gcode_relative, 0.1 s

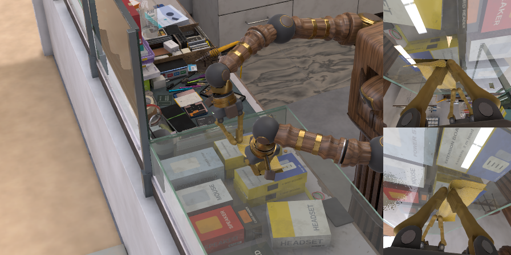R 593 -41 165, -12 33 -94, -99 -6 11, 2. L 584 107 164, -8 -35 -93, 99 6 -11, 1. Camera 1174 1350 1365, -24 -76 -61, -94 34 -5

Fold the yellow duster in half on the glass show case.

T1 G91 G1 X0.3 Y0.1 Z-2.0 A0.0 B0.0 C0.0 S0.0
T2 G91 G1 X0.5 Y0.2 Z-1.5 A0.0 B0.0 C0.0 S0.0
